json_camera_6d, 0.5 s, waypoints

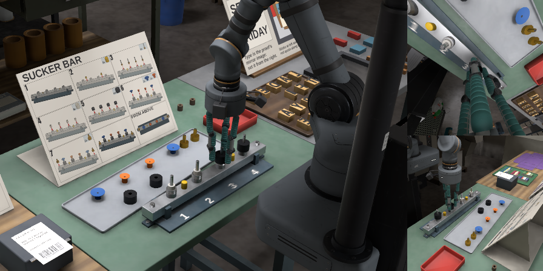R 45 48 1741, -5 85 53, -71 -40 58, 32. Camera 1046, 5 -85 -53
{"arm": {"position": [0.045, 0.048, 1.741], "rotation": [-0.702, 0.346, -0.623, -0.711, -0.400, 0.579], "gripper": 0.032}}

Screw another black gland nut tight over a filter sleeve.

{"arm": {"position": [0.045, 0.048, 1.741], "rotation": [-0.952, -0.196, 0.235, 0.303, -0.491, 0.817], "gripper": 0.023}}
